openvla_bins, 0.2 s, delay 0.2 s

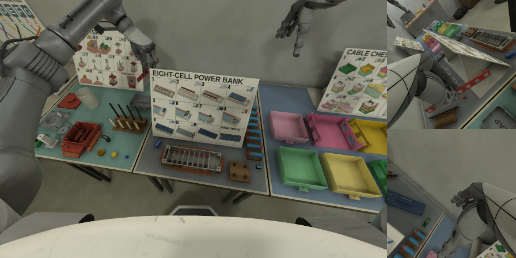R 302 -278 469, 0 57 82, 1 -82 57, 104, tips 9 -10 133, 25 112 135, 7 113 135, -11 113 131. L -201 -274 647, 2 57 82, -92 -30 24, 0, tips 17 -44 134, 26 -58 135, 7 -58 135, -11 -46 60. Base. Camera 602, 0 -57 -82

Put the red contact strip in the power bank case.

128 128 128 128 128 128 255 128 128 128 128 128 128 128 128 128 128 128 128 128 128 128 128 128 128 0 128 128 128 128 128 128 128 128 128 128 128 128 94 126 140
